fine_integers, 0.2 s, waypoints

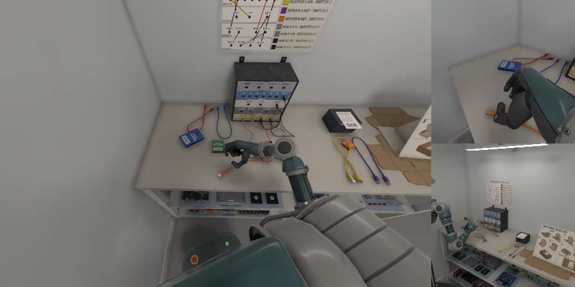R 377 -191 87, -5 67 -74, 97 21 13, 15, tips 17 26 106, 17 68 108, 7 44 75, -10 40 66, -22 39 60. Base. Camera 118 -31 633, 53 -21 -82, -37 -93 0
37687,-19114,8652,-15461,-20273,-7446,1475,1716,2603,10636,1712,6768,10778,657,4390,7471,-979,4015,6634,-2154,3911,6000,0,0,0

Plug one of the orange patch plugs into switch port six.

38455,-18045,4627,-14980,-21495,-7158,1467,1721,2595,10637,1721,6822,10765,656,4392,7484,-994,4082,6560,-2114,3915,6018,26,-12,8
